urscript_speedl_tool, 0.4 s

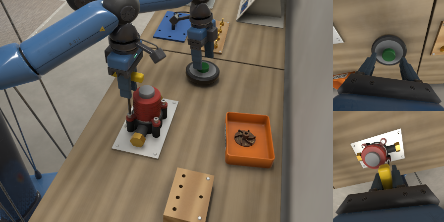R -87 553 649, 0 100 0, -32 0 -95, 22. L 129 639 900, 13 99 -9, 55 0 83, 66. Base. Camera 711, 1 70 72, 100 -2 0

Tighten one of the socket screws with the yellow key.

speedl(in_tool([-0.001, -0.001, 0.015, 0.00, -0.01, -0.01]), a=5) # right
rq_move(255) # right
speedl(in_tool([0.000, 0.000, 0.000, 0.00, 0.00, 0.00]), a=5) # left
rq_move(76) # left
set_base([0.000, 0.000, 0.000])
